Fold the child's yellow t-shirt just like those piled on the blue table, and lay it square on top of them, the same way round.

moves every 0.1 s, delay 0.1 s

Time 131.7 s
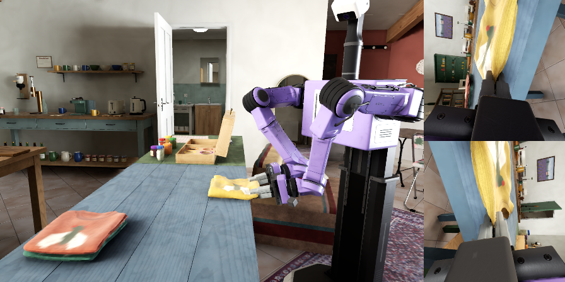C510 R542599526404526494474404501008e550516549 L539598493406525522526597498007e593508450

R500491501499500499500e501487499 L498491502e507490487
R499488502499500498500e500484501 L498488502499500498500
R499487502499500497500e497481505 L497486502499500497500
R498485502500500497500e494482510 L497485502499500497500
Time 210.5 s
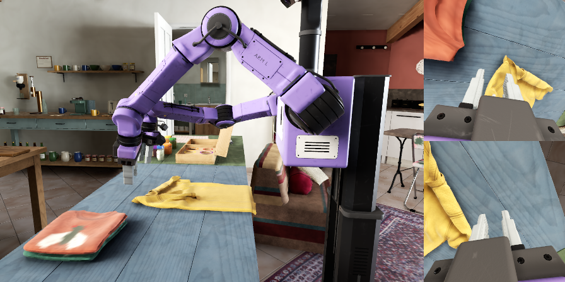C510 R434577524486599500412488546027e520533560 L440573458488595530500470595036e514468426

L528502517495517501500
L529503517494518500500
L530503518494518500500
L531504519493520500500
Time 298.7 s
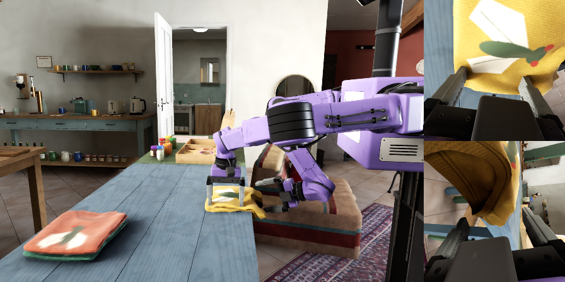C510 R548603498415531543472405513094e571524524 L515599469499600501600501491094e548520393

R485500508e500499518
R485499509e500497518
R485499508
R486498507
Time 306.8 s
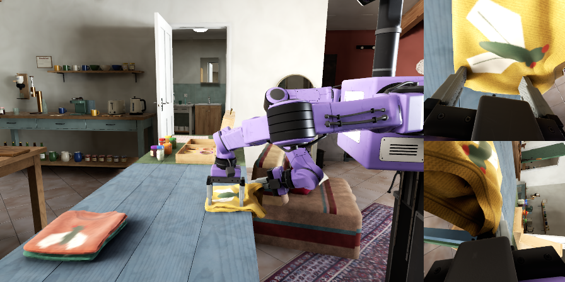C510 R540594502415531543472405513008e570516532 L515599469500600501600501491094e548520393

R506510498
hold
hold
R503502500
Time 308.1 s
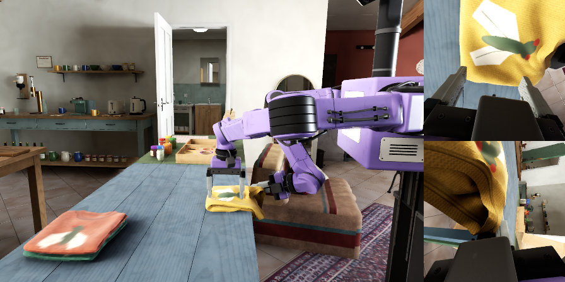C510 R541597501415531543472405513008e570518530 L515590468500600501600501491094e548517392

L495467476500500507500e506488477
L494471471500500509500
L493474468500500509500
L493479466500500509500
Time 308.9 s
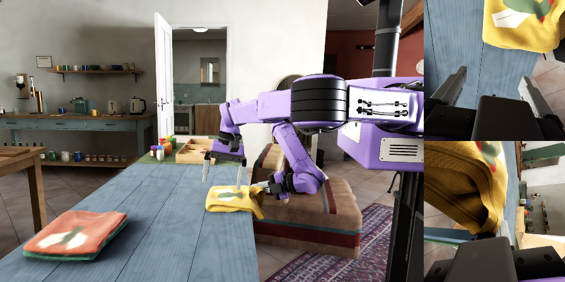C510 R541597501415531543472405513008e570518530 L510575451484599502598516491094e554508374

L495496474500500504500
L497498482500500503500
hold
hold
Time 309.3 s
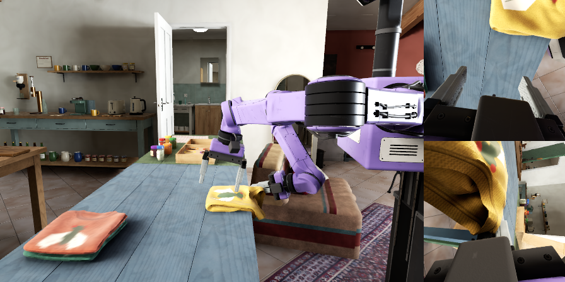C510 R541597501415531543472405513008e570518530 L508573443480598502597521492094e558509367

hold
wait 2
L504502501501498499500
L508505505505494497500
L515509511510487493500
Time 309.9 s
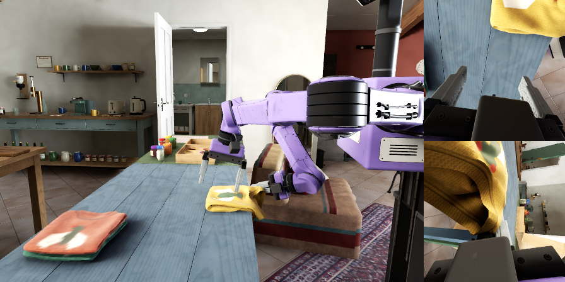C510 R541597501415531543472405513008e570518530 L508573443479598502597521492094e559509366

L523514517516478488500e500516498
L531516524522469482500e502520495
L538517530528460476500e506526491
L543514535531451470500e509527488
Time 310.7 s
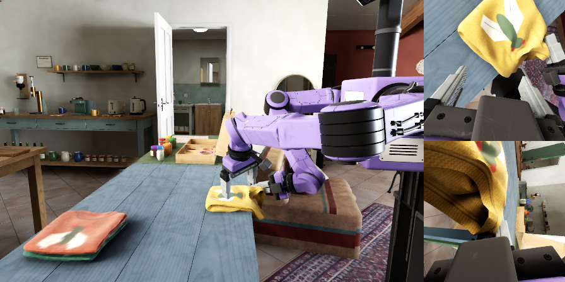C510 R541597501415531543472405513008e570518530 L526580458506590544574467559094e564520359

L520480526531424430500e527528479
L508477517530424423500e529525479
L496476507529426419500e531521479
L485479497529428417500e531516480
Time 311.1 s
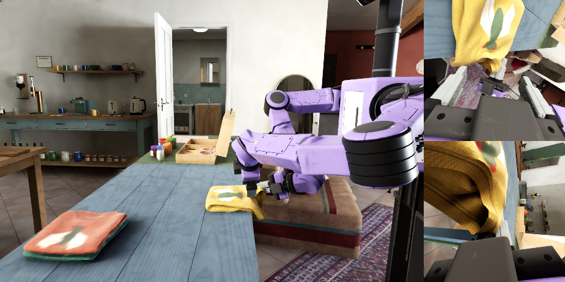C510 R541597501415531543472405513008e570518530 L534576467509562578479425562094e572528352

L478484486529432417500e530511482
L473490477529436419500e529505482
L471497469529441423500e526504486
L472503464529446429500e524501487
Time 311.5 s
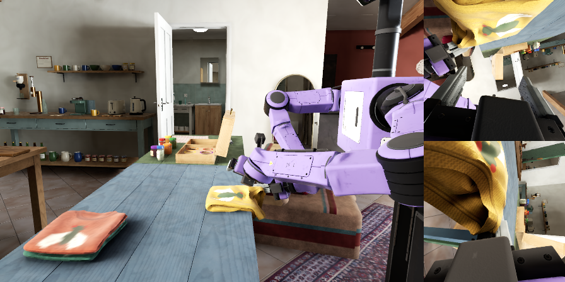C510 R541597501415531543472405513008e570518530 L528570465486535593404472496094e583531345

L475508461527451436500e521498489
L479512461525456445500
L484514463522462454500
L488514468518468463500
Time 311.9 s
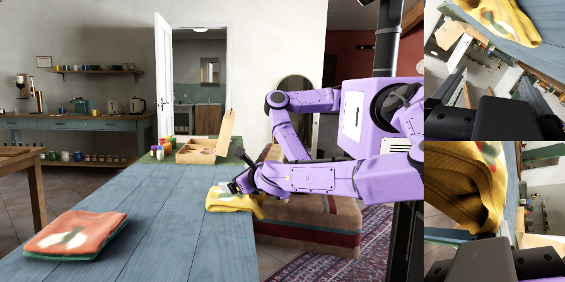C510 R541597501415531543472405513008e570518530 L520571454458528586427546450094e591529340

L492512475514476472500
L495509483509483482500
L499506491505491490500
L500503498
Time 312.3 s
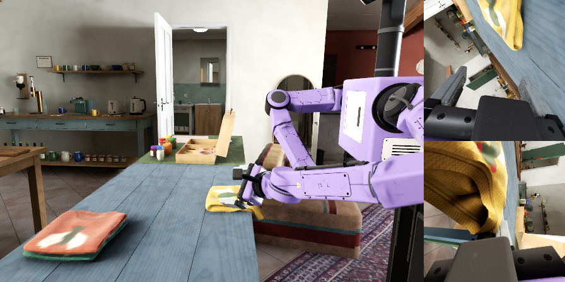C510 R541597501415531543472405513008e570518531 L516574444444531577465575445094e594528339

hold
hold
hold
hold
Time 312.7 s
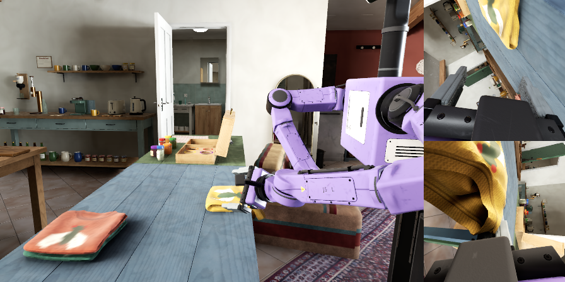C510 R542597500415531543472405513008e570518532 L517575442443531576470578445094e594528339

L502497513500500500500
L506497517501500501500
L512497520
L516498520502500502500
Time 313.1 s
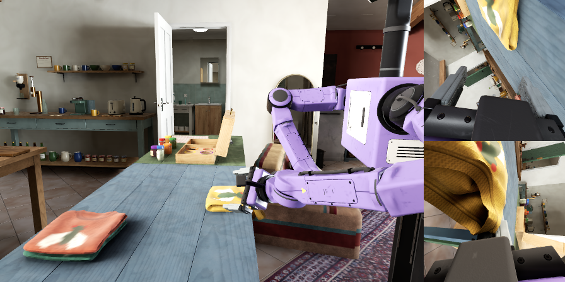C510 R541597501415531543472405513008e570518533 L518576443443531576470578445094e593528339

L520500521503500502500
L523502521503500502500
L526505521503500502500
L528507521503500503500e507514501
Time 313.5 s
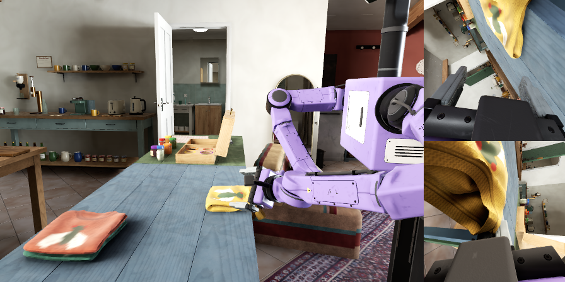C510 R541597501415531543472405513008e570518533 L523577447442528577468579447094e595531339

L530510520503500503500
L532512519503500503500
L533515518503500502500
L535518516
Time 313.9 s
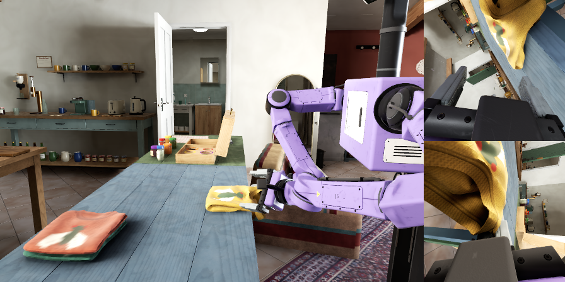C510 R541597501415531543472405513008e570518532 L532580453442525577466579449094e597536340

L536521515501500500500
L535525514
L530528514499500499500
L523529513498500499500
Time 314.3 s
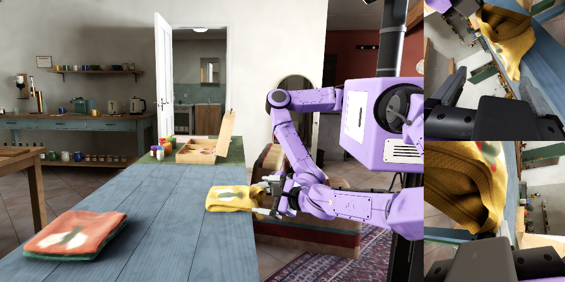C510 R541597501415531543472405513008e570518532 L542586457441523578465580451094e600542341

L516529513497500498500
L511528512496500498500
L507527512496500497500
L505525511
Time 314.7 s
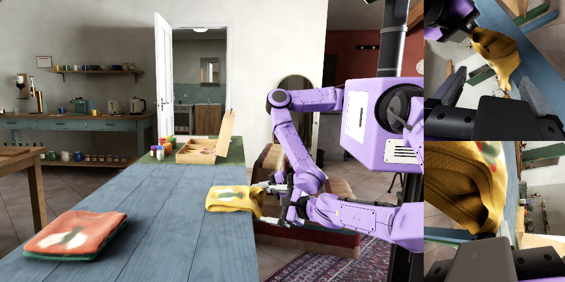C510 R541597501415531543472405513008e570518532 L548594460442525577467579449094e601549344

L503523510497500498500
L502520509497500498500
L501514507
hold
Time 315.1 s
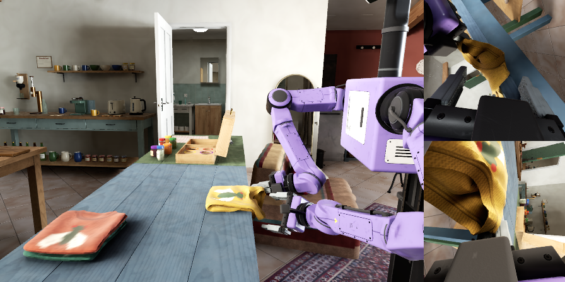C510 R541597501415531543472405513008e570518533 L549602462442529576468578446094e601554347

L501503503
hold
hold
hold
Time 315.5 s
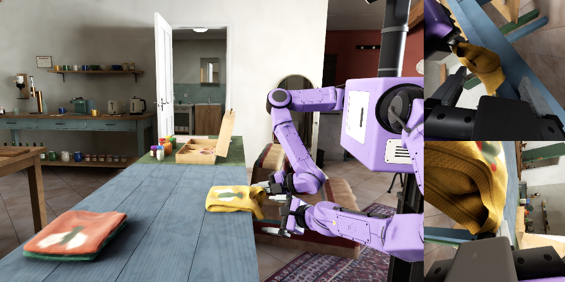C510 R541597501415531543472405513008e570518533 L549604463443531576469578445094e601555348

hold
hold
L501499502
L501498502
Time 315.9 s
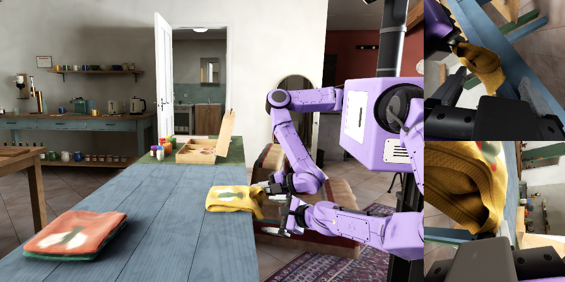C510 R541597501415531543472405514008e570518532 L549604463443531576469578445094e601555348

hold
hold
hold
hold
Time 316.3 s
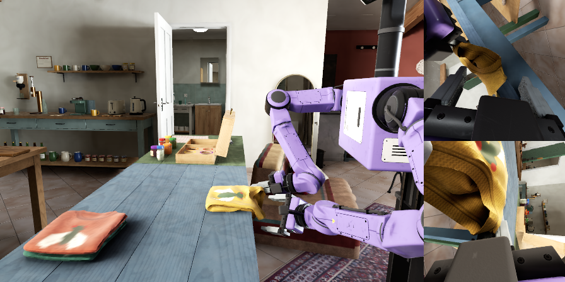C510 R541597501415531543472405513008e570518532 L549604463443531576469578445094e601554347

L500502501501499500500e504503500
L499504501503499500500
L498505502504499500500
L497506503505499500500
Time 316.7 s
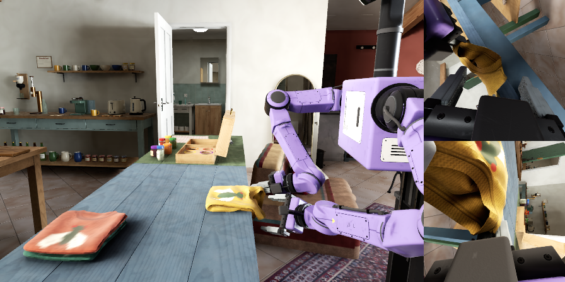C510 R541597501415531543472405513008e570518531 L549604464442530576470578446094e602555347

L496505505506499500500
L496505506506499500500
L495503508506499500500
L495501510506499501500
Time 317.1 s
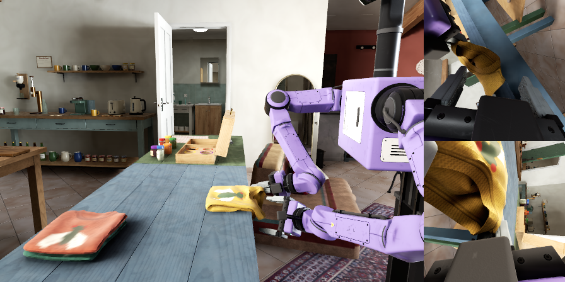C510 R541597501415531543472405513008e570518531 L547605465442526577470582450094e604558349

L494500512506499501500
L494499513505499501500
L494499513504500501500
L494498513503500501500
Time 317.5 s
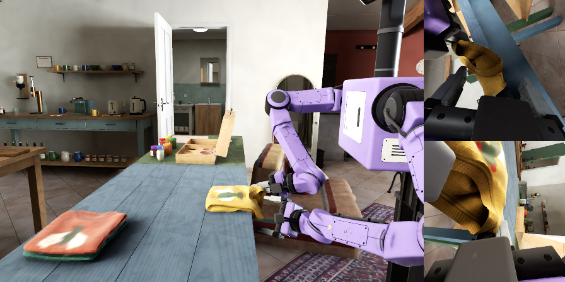C510 R541597501415531543472405513008e570518531 L545606467441520578470584455094e605562352

L495497511
L497495509
L498493507
L499492506e498501502
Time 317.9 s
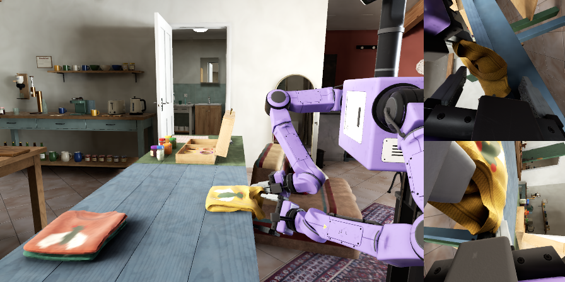C510 R541597501415531543472405513008e570518531 L543605471441518578469585458094e604565355

hold
hold
hold
hold
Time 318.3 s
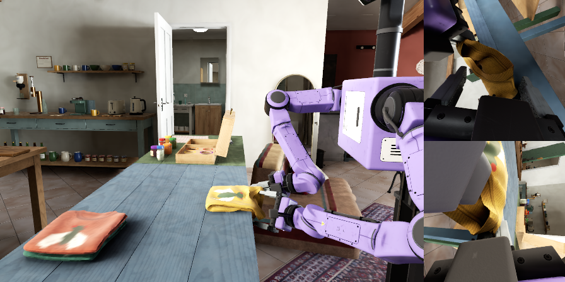C510 R541597501415531543472405513008e570518531 L543603472440518578470585458094e604565355

hold
hold
hold
L502501499
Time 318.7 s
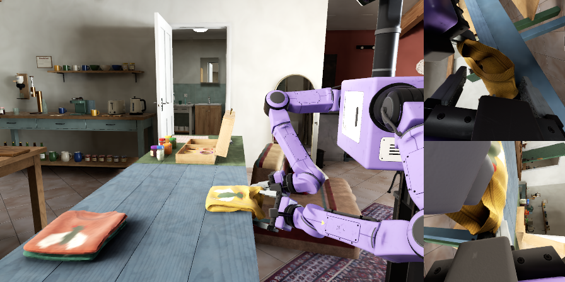C510 R541597501415531543472405513008e570518530 L543602472440518578469585458094e605564354

L502502499
hold
hold
hold
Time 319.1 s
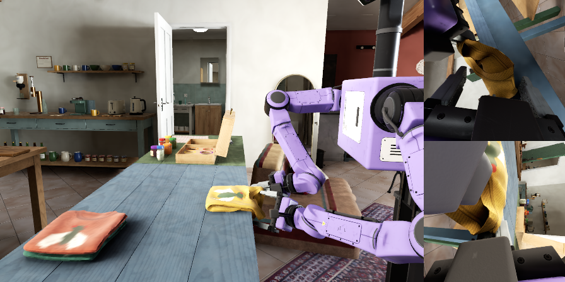C510 R541597501415531543472405513008e570518531 L543603471440518578469585458094e605564354

hold
L500500502
L499500502
L499499502
L500498502
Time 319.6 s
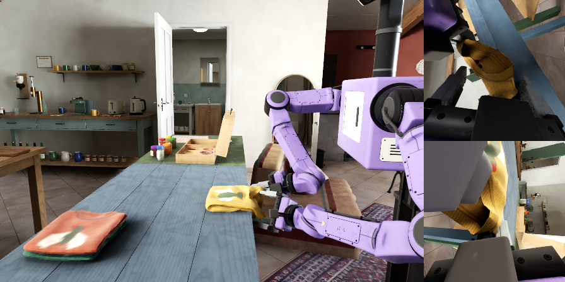C510 R541597501415531543472405513008e570518531 L543603472440518578469585458094e605564354

L500496501
L501494500
L502493500500500501500
L502493500
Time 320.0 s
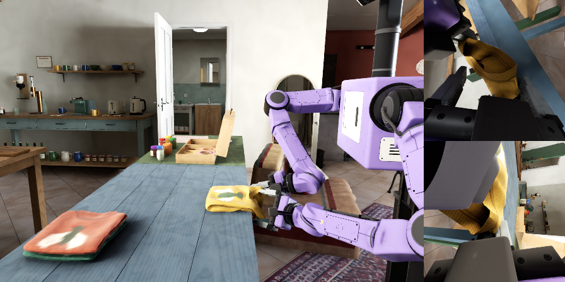C510 R541597501415531543472405513008e570518530 L542601472441518578470585458094e604564354

L503493500
L504494500
L504494500500500499500
L504495500
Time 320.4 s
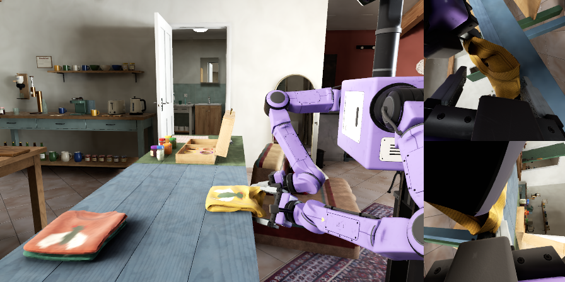C510 R541597501415531543472405513008e570518530 L543599472440517578469585458094e604563353

L503494500501500497500
L503494500501499497500
L503494500501499496500
L502494500501499496500
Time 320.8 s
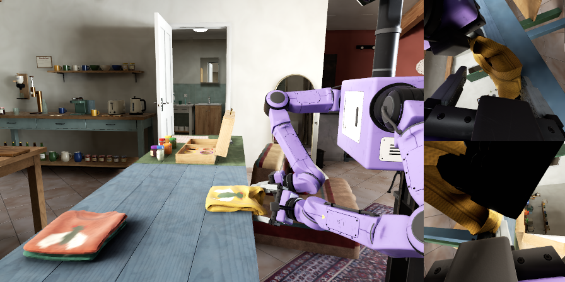C510 R541597501415531543472405513008e570518530 L543597472441518578472586458094e603562352

L502495499501499496500
L501495499501499495500
L501495500501499495500
L500495500502499495500
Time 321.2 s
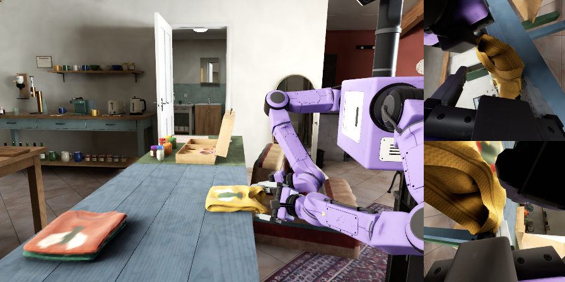C510 R541597501415531543472405513008e570518530 L544595472441520578476588459094e601560352

L500495500502499495500
L500496499502499496500
L501497500501499497500
L501499500
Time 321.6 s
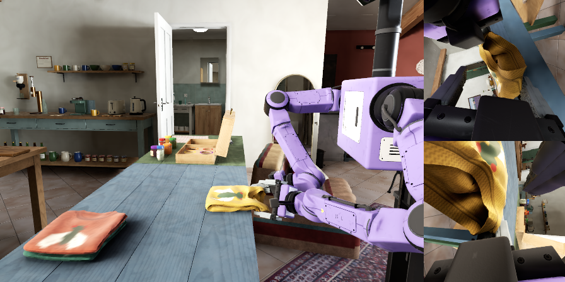C510 R541597501415531543472405513008e570518530 L543593472441522578481590461094e600559351

L501500500500500499500
hold
hold
hold
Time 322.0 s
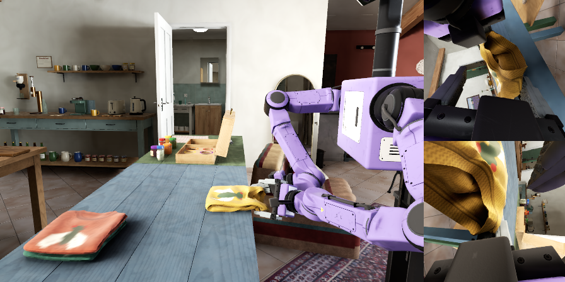C510 R541597501415531543472405513008e570518530 L543593472441522578483590461094e599558351

hold
hold
hold
L501501501
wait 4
L500500499501499497500
L499499499502499494500
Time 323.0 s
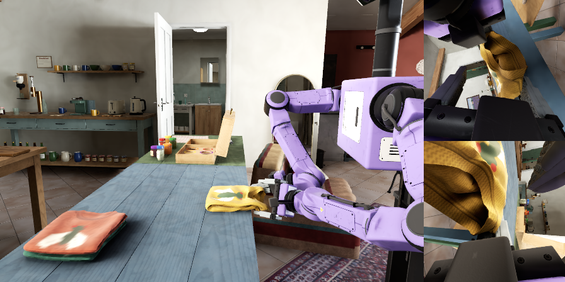C510 R541597501415531543472405513008e570518530 L543593472441522578483590461094e599558351

L497497499503498491500
L496496500504497489500
L494495500505496487500
L494495500506496485500
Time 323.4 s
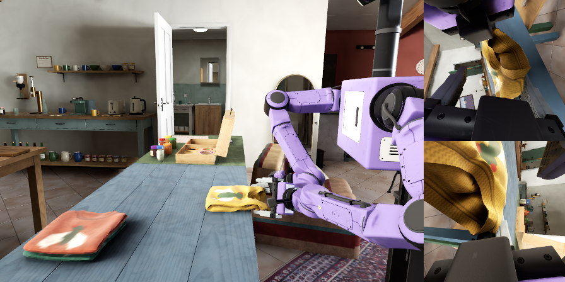C510 R541597501415531543472405513008e570518530 L542592472441525577492593464094e598557351

L493495499507496485500
L494496499507495485500
L494496499507495486500
L495497500506496488500
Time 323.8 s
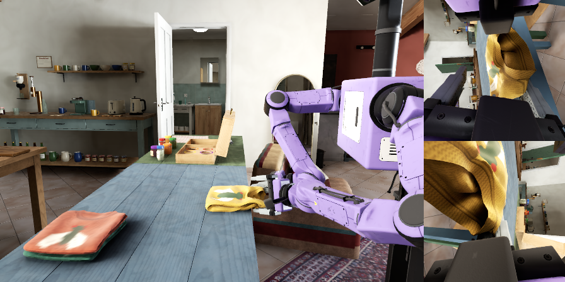C510 R541597501415531543472405513008e570518530 L539590472442529576509595471094e595555350

L497498500504497491500
hold
hold
hold
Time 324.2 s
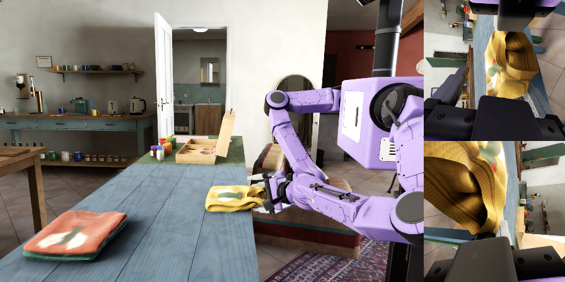C510 R541597501415531543472405513008e570518530 L538589472443531576519595475094e594555350

hold
L501501500500500501495
hold
L501501500500500500495
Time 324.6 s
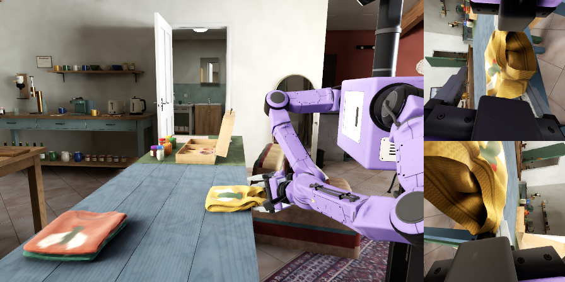C510 R541597501415531543472405513008e570518530 L538589471442531576519595475089e593554350

L502501500500500500500
L502501500500500500495
hold
L501501500500500500495
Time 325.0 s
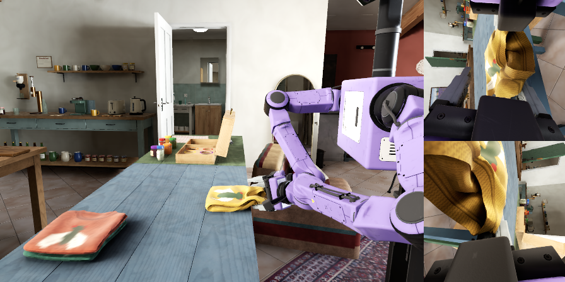C510 R541597501415531543472405513008e570518530 L538589471442531576519595475079e593555350

hold
L501501500500500500495
hold
L502501500500500500495
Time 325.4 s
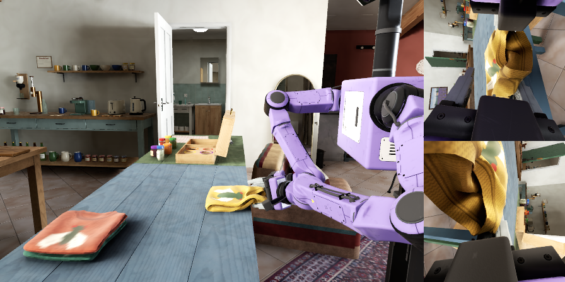C510 R541597501415531543472405513008e570518530 L538589471443531576519595475069e593555350

hold
L502501500500500500495
hold
L502501500500500500495
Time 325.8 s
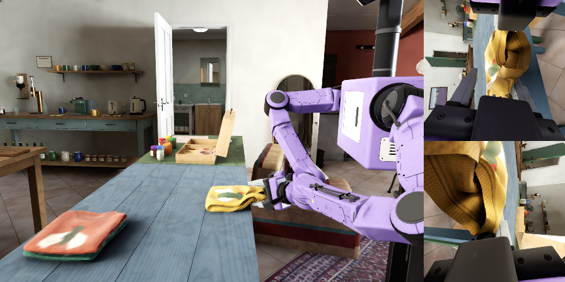C510 R541597501415531543472405513008e570518530 L538589471443531576519595476059e593554350

hold
L501500500500500500495
hold
L501500500500500501495
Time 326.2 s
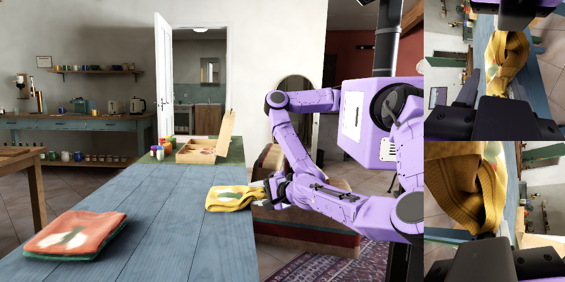C510 R541597501415531543472405513008e570518530 L538589471443531576519595476049e594554350

hold
L502501500500500500495
L502501500500500500500
L502501500500500500495
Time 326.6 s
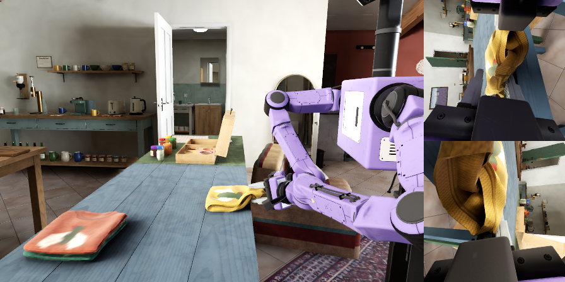C510 R541597501415531543472405513008e570518530 L538589471442531576519595476039e594554350

hold
L502501500500500500495
hold
L501501500500500500495
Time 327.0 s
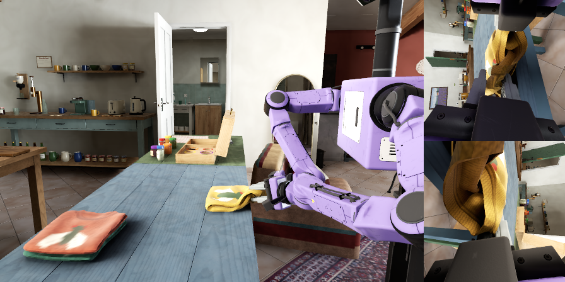C510 R541597501415531543472405513008e570518530 L538589471442531576519595476029e594554350

hold
L501501500500500500495
hold
L502501500500500500495
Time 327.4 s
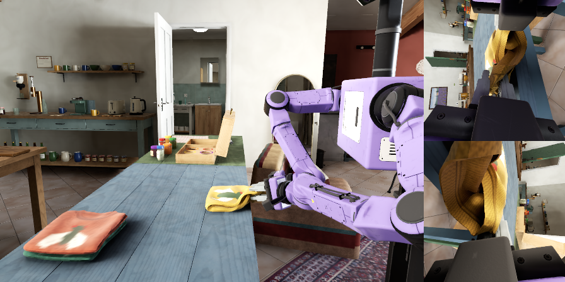C510 R541597501415531543472405513008e570518530 L538589471443531576519595476019e594554350

hold
L502501500499500500496
hold
L502501501500500500497
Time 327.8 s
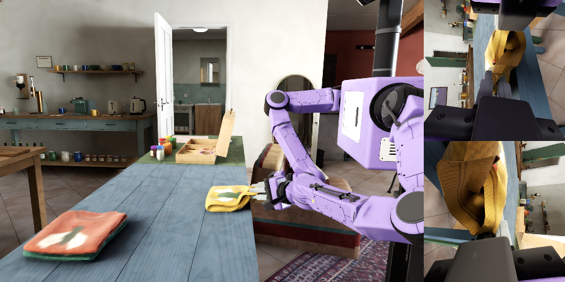C510 R541597501415531543472405513008e570518530 L538589471443531576519595475011e594554350

hold
L502501500500500501497
L502504499
L503507498
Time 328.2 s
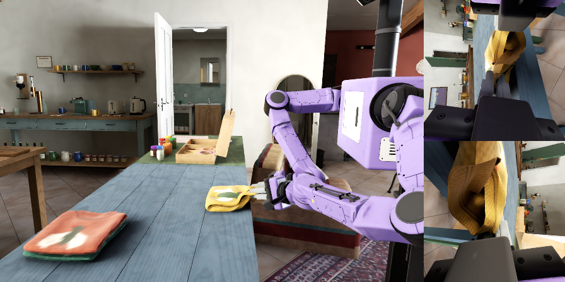C510 R541597501415531543472405513008e570518530 L538589472443531576519595476008e593554350

L503510497
L504511497
L504511496
L504511496
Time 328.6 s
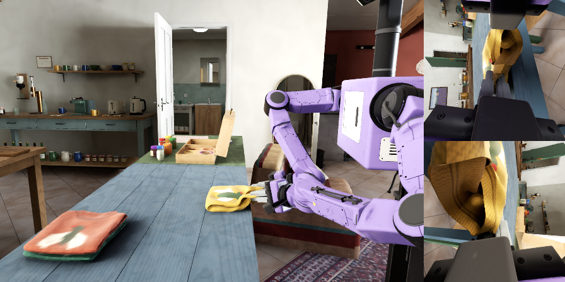C510 R541597501415531543472405513008e570518530 L538592471442531576518595475008e595555350

L504511496
L504511497
L505511497
L504511497
